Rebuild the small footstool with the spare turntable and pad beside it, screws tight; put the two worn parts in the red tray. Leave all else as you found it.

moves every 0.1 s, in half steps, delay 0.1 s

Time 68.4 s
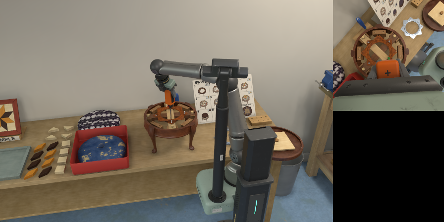C533 R495715625526591533579500439042e561666565

hold
hold
R490488507500498500500
R479478516500496500500e486510525
R462480531500494500500
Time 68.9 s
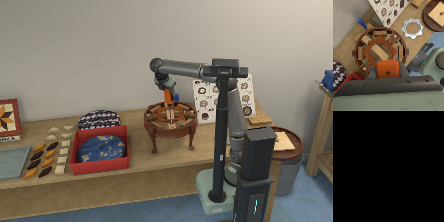C533 R493713626525591534580500440042e560666566

R448486548500492500500
R434496555500490500500
R432504557500488500500
R436512555502490500500
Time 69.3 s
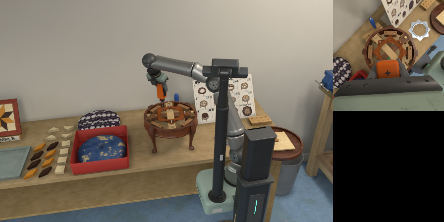C533 R481711636523591535584499445042e550672577

R445518546502492500500
R464520531502492500500
R481518515
R492510505500498502500
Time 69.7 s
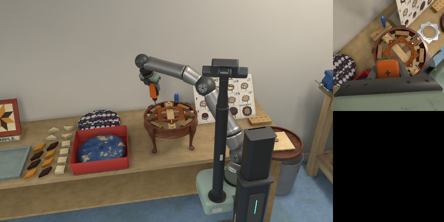C533 R471715645522590537587500450042e538681585

hold
R502498500
hold
R500500500
R502506498
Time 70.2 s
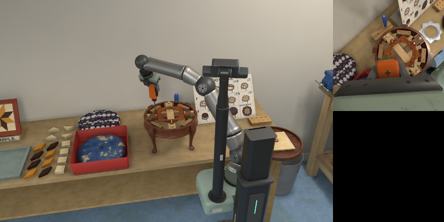C533 R471716646521591537587500451042e538681586

R502514498
R502516500
R502516500
R500514500
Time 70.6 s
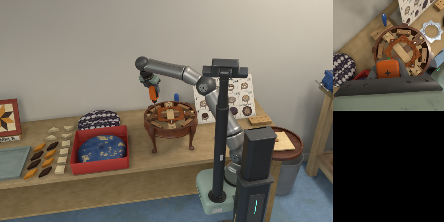C533 R471719645521591537587500451042e539681585

R500514498
R498516500
hold
R496518502
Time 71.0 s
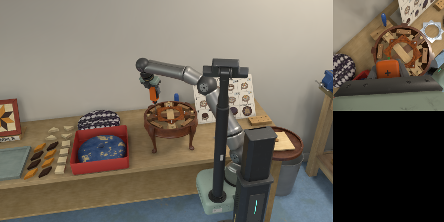C533 R471720645521590538587501450042e540680585

hold
R498518502
R498518502
R498518502
